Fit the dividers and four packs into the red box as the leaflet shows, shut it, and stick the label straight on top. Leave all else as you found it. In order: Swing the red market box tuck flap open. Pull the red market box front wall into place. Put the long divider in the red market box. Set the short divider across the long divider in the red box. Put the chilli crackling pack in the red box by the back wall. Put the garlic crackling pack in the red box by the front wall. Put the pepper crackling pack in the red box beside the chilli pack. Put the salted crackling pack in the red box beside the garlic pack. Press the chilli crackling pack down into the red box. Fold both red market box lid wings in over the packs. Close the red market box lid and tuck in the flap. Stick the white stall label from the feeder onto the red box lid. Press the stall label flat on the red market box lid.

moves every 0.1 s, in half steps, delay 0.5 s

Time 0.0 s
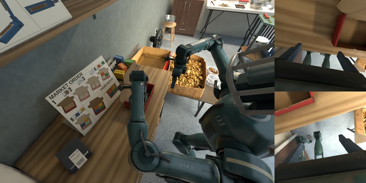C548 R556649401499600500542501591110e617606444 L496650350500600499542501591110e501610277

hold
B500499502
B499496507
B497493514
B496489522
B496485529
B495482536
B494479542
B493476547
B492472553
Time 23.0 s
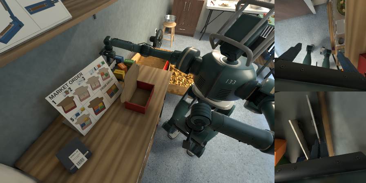C548 R430680495484599506408483537004e512637475 L549650304501600499430501571110e619610283

hold
hold
R500480500
R502458499
R502440499
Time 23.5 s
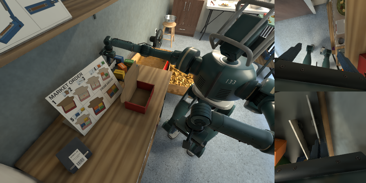C548 R430680495484599506408483537003e512637475 L549650304501600499430501571110e619610283

R506432500501500502497
R525424497e520466531
R541412490e548436563
R548424486500498500505e564408565
R547452482e556412549
R548466486e553430537
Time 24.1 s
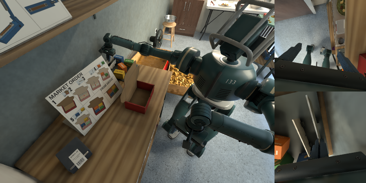C548 R431673495484599506408483536002e511635475 L549650304501600499430501571110e619610283

R547466488497502497500e549450526
R564456482
R588446472
R605444466499500498500
R611450461499500496500
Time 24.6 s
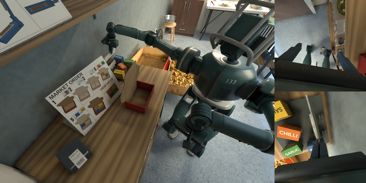C548 R441653492483598507408482536002e523617487 L549650304501600499430501571110e619610283

R609460455498500494500
R609464449
R608468441496500495500e572480513
R608474435496500495500
R600482427498500494500
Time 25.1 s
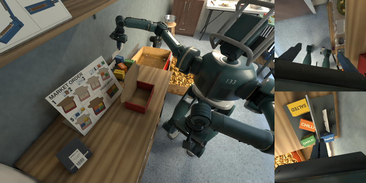C548 R461640486484598507408483536002e542604496 L549650304501600499430501571110e619610283

R595490418498500494500
R584500407497500493500
R572510397495500493500
R553522387495500493500
R532532383497500493500e438468473
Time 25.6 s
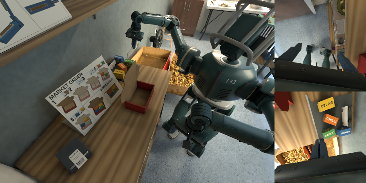C548 R491630471487599505408486537002e562598501 L549650304501600499430501571110e619610283

R511542380495498493500e415466458
R493548383495498493500e401470448
R479552390496500495500e397478439
R468556401496500495500e396494437
R463560409e406502436
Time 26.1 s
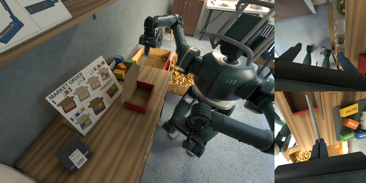C548 R512631445492600504407491537002e563594499 L549650304501600499430501571110e619610283

R457566418495500498500e421496430
R461564433
R472554455496500500500
R484538476
R492518490
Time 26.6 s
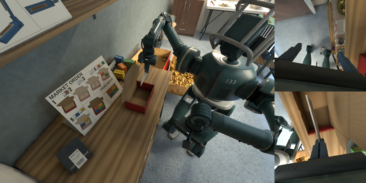C548 R510644416498600503407498537002e538587484 L549650304501600499430501571110e619610283

hold
hold
R500526494502498499500
R499552492504498499500
R500566496504498499500
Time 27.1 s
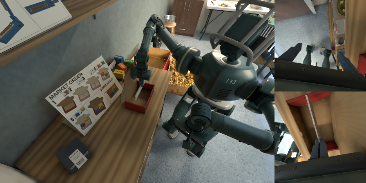C548 R502659401500600501407500537002e523586470 L549650304501600499430501571110e619610283

R501568497
R502562499
R500550500
R500532500
R500520500
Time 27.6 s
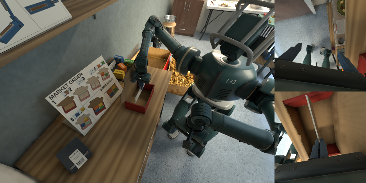C548 R502666400501600502407500537002e520587467 L549650304501600499430501571110e619610283

R501510502
R501510502499500498500
hold
hold
R500500500500500500500
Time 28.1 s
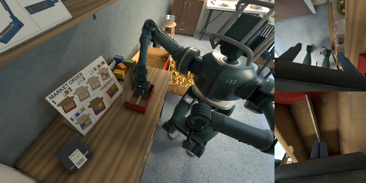C548 R502680399500600502407500536002e515590463 L549650304501600499430501571110e619610283

hold
hold
hold
R500500500500500500510
R500500500500500500506
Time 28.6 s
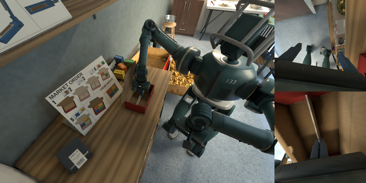C548 R502680399500600502407500536002e515591463 L549650304501600499430501571110e619610283

hold
hold
hold
hold
hold
hold
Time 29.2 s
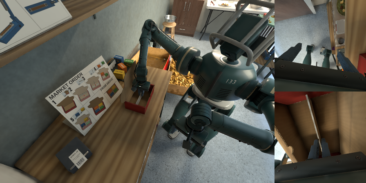C548 R502680399500600502407500536012e515591463 L549650304501600499430501571110e619610283

hold
hold
hold
hold
R500498500
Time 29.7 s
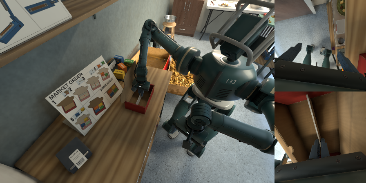C548 R502680399500600502407500536006e515591463 L549650304501600499430501571110e619610283

R500486500
R500470500
R500460500
R500454500
R500450500
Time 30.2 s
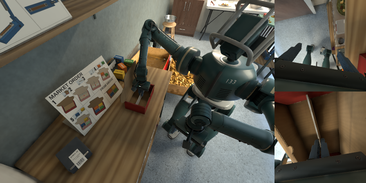C548 R502680399500600502407500536006e515591463 L549650304501600499430501571110e619610283

R501444504
R511426513
R522410524
R526402546
R524404568500502500500e557512568
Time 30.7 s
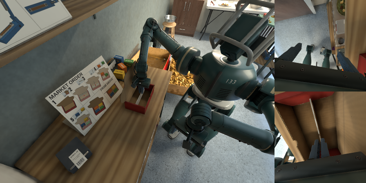C548 R502672399500600502407500536006e518589466 L549650304501600499430501571110e619610283

R509420591e559528574
R489438605e557538570
R464460613e552538557
R445480612501502497500e548522539
R431496610e547496522
